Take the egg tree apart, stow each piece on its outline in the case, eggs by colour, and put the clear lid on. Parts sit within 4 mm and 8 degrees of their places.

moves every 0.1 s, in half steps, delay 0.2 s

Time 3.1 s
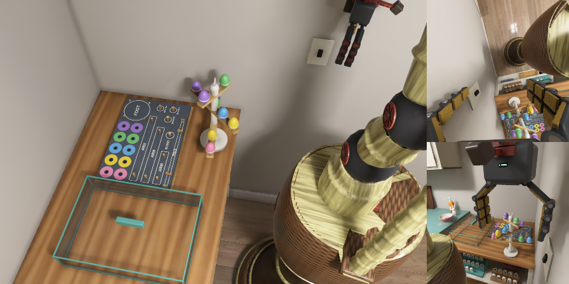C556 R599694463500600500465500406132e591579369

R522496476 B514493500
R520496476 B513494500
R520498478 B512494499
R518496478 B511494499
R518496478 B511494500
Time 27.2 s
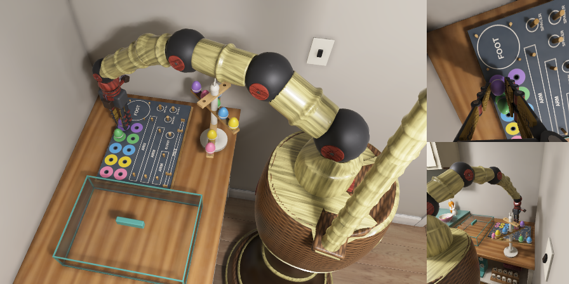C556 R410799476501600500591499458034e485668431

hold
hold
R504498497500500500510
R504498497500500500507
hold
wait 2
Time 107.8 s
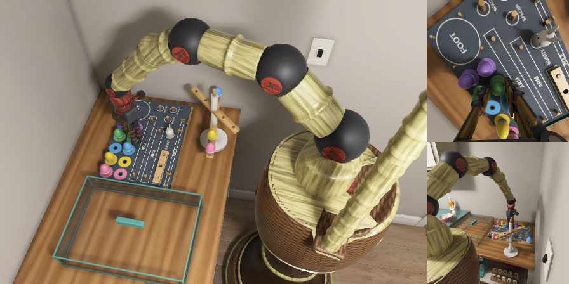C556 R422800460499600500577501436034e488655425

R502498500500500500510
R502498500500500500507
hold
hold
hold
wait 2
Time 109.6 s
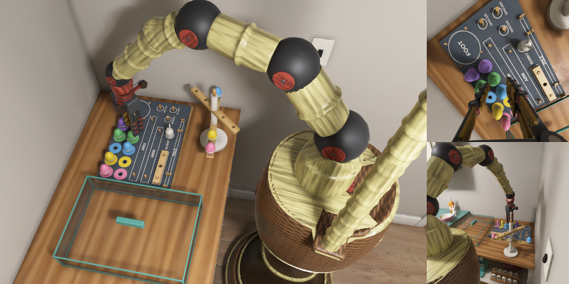C556 R427782458498600501576502435044e494640422

R596458460500508498500
R598462460500508498500
R598466460497508496500
R598466460497508496500
R601466461500508498500
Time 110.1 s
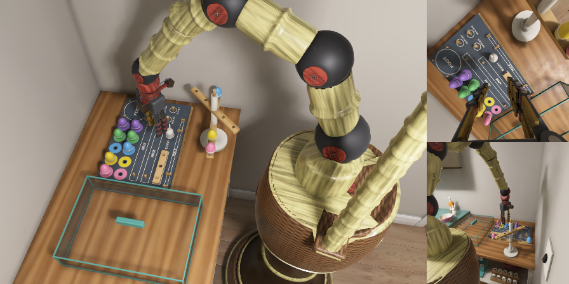C556 R452770448498600501571502430048e509620416

R601466461500506498500
R600466459499506496500
R598466460499508496500
R598466460498508498500
R593470463498506498500
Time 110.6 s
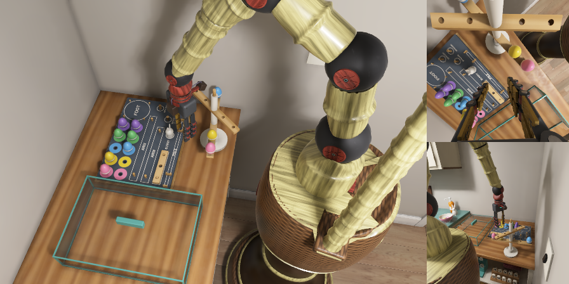C556 R478761437499600501567501425048e525605408

R578486470
R557506477500502498500
R532520488
R511524496
R504520499
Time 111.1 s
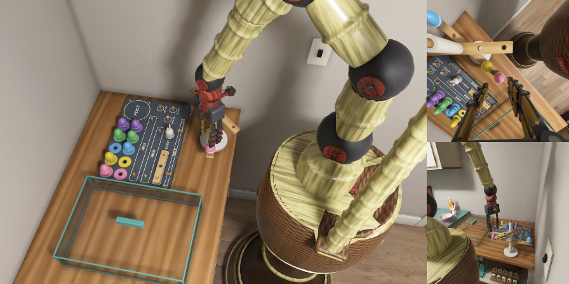C556 R497759429499600500563501423048e539597402

R502512500
R504504499
hold
hold
hold
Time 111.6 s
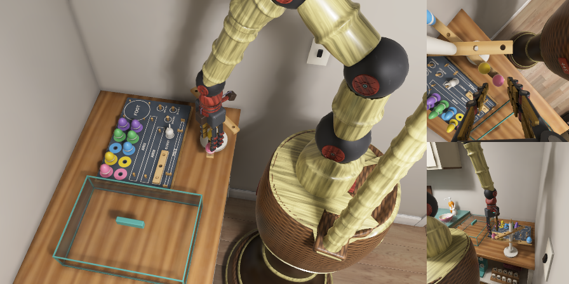C556 R498763429500600500563500423048e537600404

hold
hold
hold
hold
R502498500
hold
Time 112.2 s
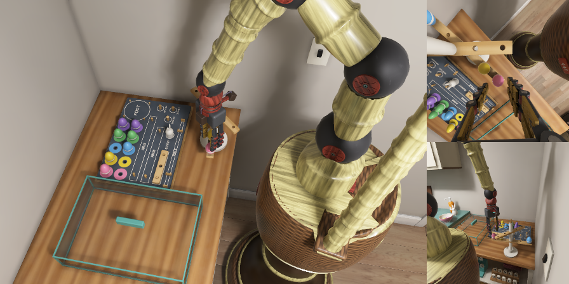C556 R498763429500600500563500423048e537600404

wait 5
R502510500
R502526500
R502542500
R500546502500500500476
R504540499
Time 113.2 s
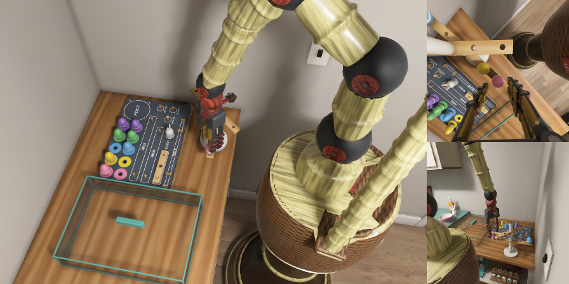C556 R498766429500600500563500423048e535602405

R502526500
R504512499
hold
hold
hold
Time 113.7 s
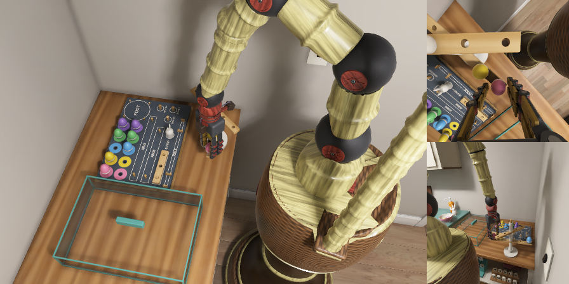C556 R497775429500600500563500423047e529608409

hold
hold
R502484500
R502470500
R502450500
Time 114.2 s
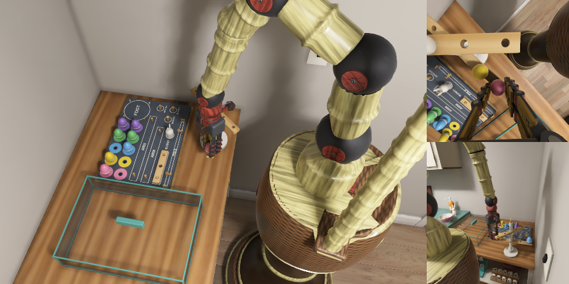C556 R498775429500600500563500423034e529608409

R500436498
R487434498
R471448495
R438472495498502498500
R413496491
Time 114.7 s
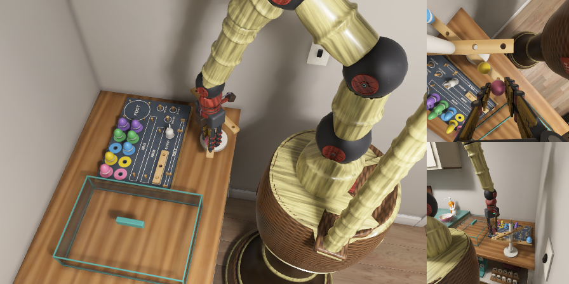C556 R497764429500600500563501423034e536600404

R399514490500502500500
R398526488500502502500
R402530487
R406532489499502504500
R404534489499504504500
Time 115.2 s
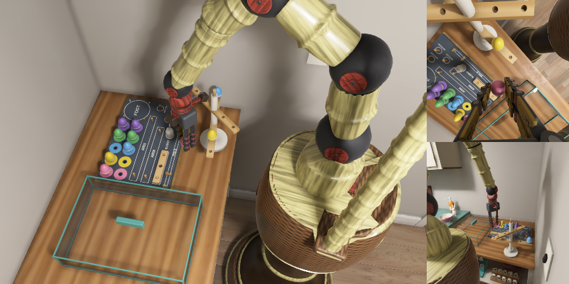C556 R474763427502600500562499421034e524605403

R403536489
R401536492500502502500
R403536491500502502500
R403536489501504504500
R403534491
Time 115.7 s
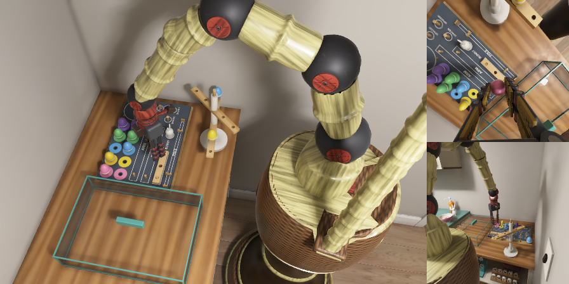C556 R448773424501600500560499420034e505619403

R405534491
R409538492498502502500
R428544495
R453546496
R480538500
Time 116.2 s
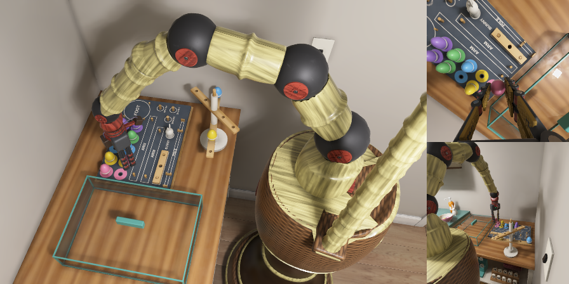C556 R424782421501600500559499419034e489636402

R496526501
R502516502
R504510501
R502504502
hold
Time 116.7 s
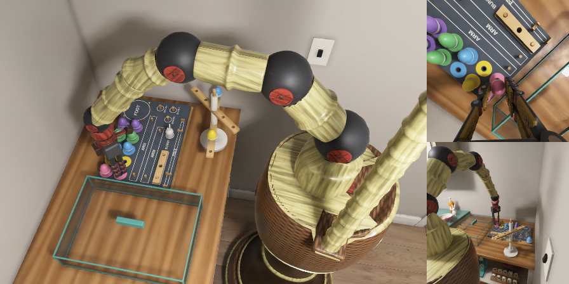C556 R415793420500600500558499419034e484646402

hold
hold
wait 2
R504496501
R505496503
hold
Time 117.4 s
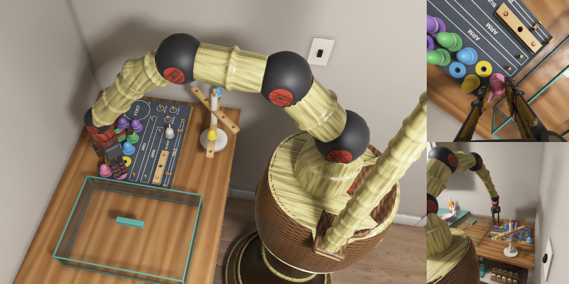C556 R415794420500600500558499419034e484647402

hold
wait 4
R502502502500500502500
R502508502
R504514501502500502500
R502518500
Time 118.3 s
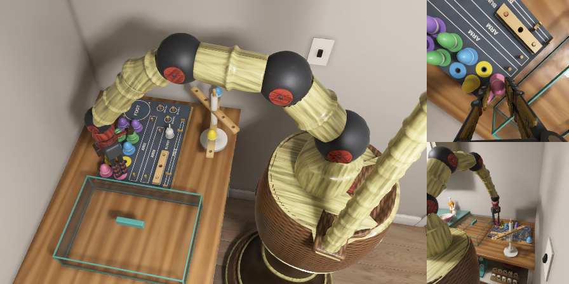C556 R415795420500600500558500419034e484647402

R502516500
R502512500
R502506502
hold
hold
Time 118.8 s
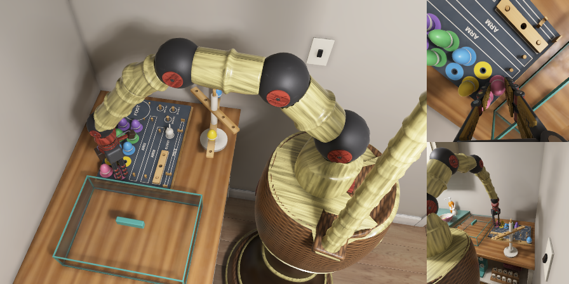C556 R414799420499600501558501419034e482650402

hold
R504498501500500500510
R504498501500500500507
hold
hold
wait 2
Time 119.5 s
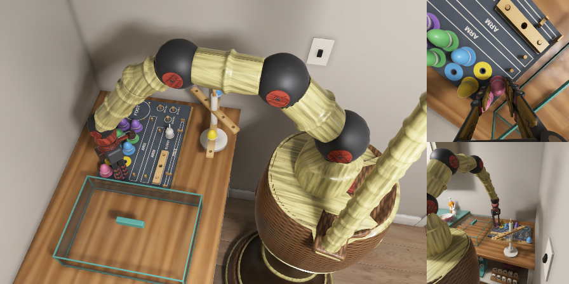C556 R415800420499600501558501419037e482651402

R502494500
hold
hold
hold
R502476502
R502454502
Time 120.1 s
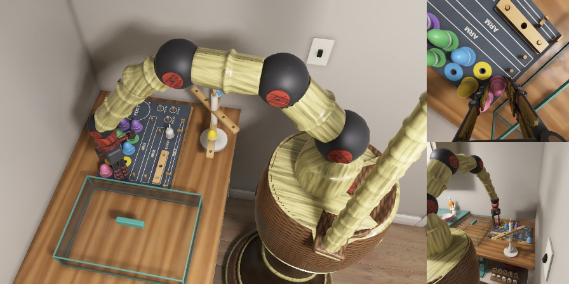C556 R415800420499600501558501419041e482650402

R507434505
R518426511498502500507
R536422530498506500500
R558424548500510498500
R574434560500514498500
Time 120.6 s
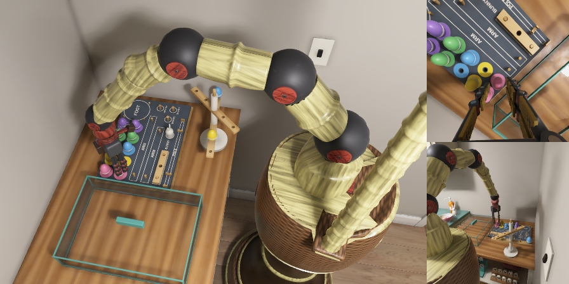C556 R416788421499600501558501418041e486641402

R579440563500518498500
R581448565500520498500
R581450567500520498500
R584454568500520498500
R584454568500520498500
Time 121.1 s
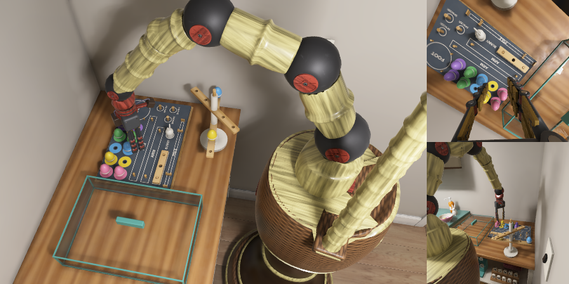C556 R434772436499600500546501411048e501624409

R586458568500522498500
R586458570500522498500
R586460570502520498500
R586462570502520498500
R586464568500522498500
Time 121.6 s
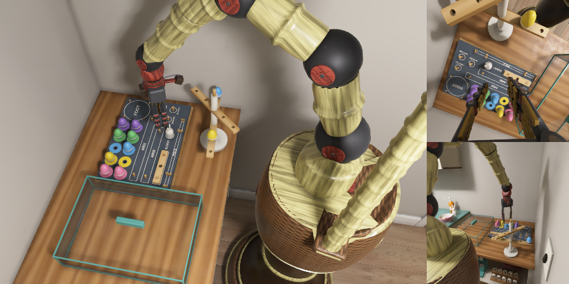C556 R455761454499600500528500404048e516613416

R586466568500522498500
R586466570502520498500
R588470569502520498500
R588476569500520498500
R588484569500520498500
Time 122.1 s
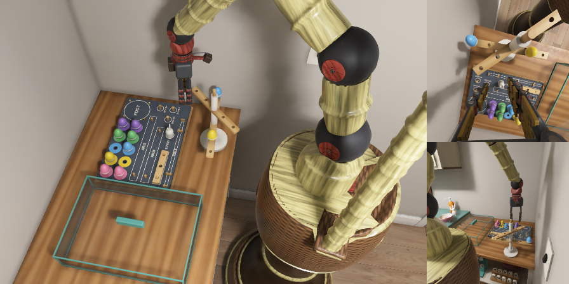C556 R478752472499600500510500401048e531606422

R586500568502520498500
R579518563502518498500
R559540546502512498500
R536554528502506498500
R518552509
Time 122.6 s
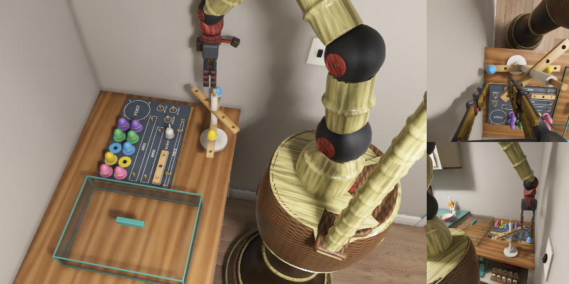C556 R500750490499600499492499400048e541605431

R506538501
R502522498
R502512498
hold
hold
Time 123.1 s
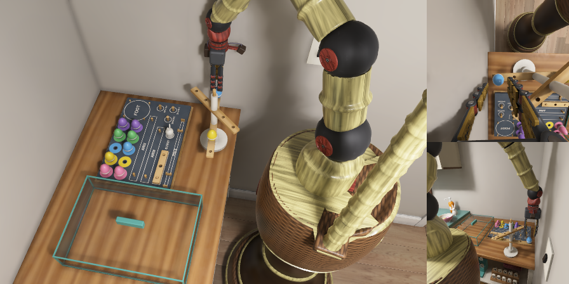C556 R504762494500600499490499401048e540612438

hold
hold
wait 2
R501498496
R499498494
hold
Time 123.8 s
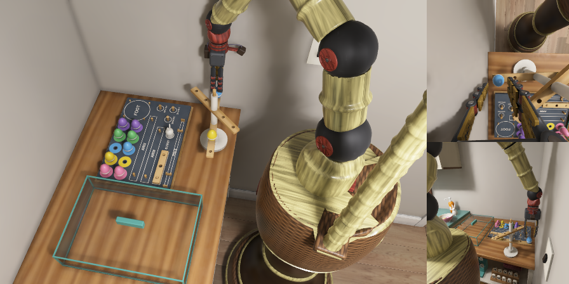C556 R505763494500600500490500401048e540612438

hold
R501496496
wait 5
R504510497
R504526497
R504540497
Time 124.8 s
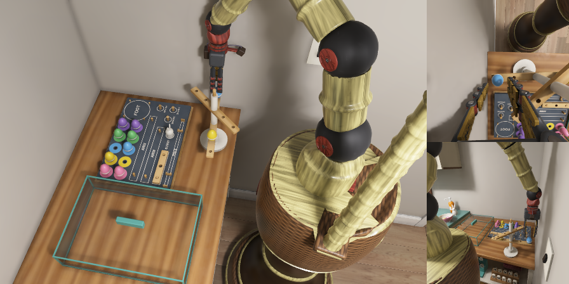C556 R504763494500600500490500401048e540612438

R502544498500502500476
R503538495
R502526498
R502510498
hold
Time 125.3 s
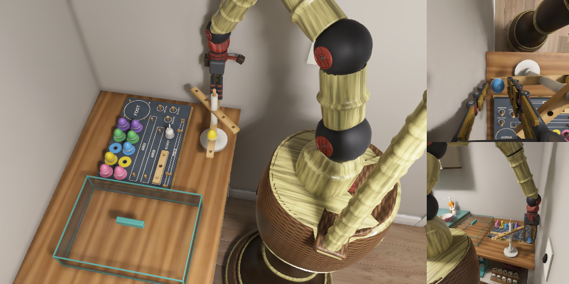C556 R505773494500600499489499401048e537618442

hold
hold
hold
hold
R502484498
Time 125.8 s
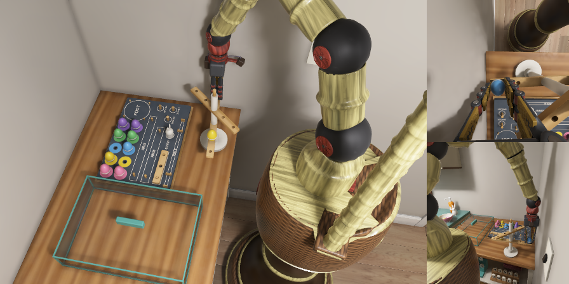C556 R505775494500600499489500401034e537620443

R502470498
R502446498
R499428494
R488412490500502500500
R473408485500508500500
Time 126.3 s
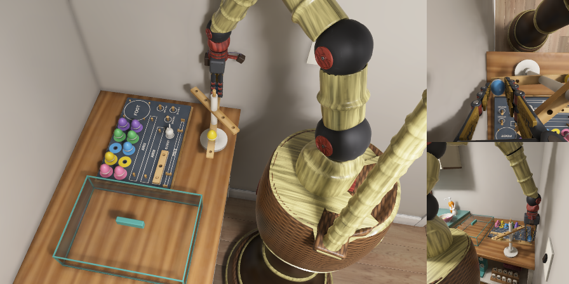C556 R505771494500600500489500401034e538616440

R449420475500516500500
R425440465498522500500
R409464456498526500500
R402482453498528500500
R402496453498530500500
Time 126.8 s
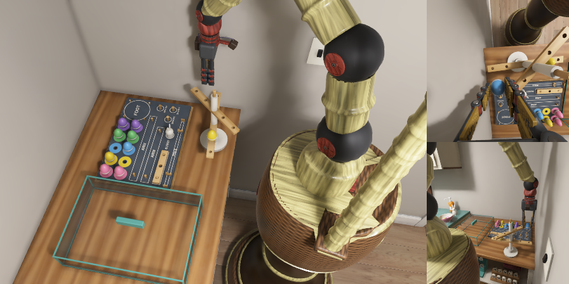C556 R494749489500600501479500402034e539605430

R402504455498530502500
R404510452500530502500
R404514452500530502500
R404518452500530502500
R404522454498530502500
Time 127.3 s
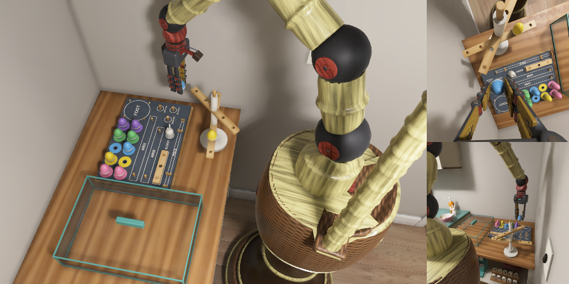C556 R468749477501600500453500412034e526609425

R406526454498530502500
R407530456500530502500
R407532456500530502500
R409536456498530502500
R411540457499530504500
